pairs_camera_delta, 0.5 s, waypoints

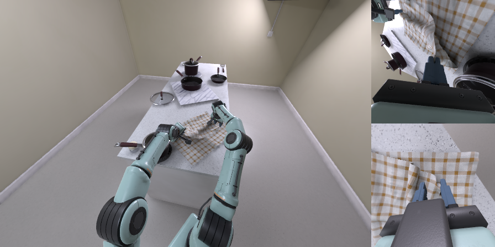R 251 0 952, 23 46 86, 77 45 -45, 34. L -24 52 737, 26 7 96, -64 76 12, 2. Camera 1622, 0 -72 -69

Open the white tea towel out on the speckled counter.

R: position x=-8 y=+15 z=-2 rotation rx=-2.3 ry=+8.9 rz=+10.3 grip=+1 | L: position x=+0 y=+0 z=+0 grip=+2
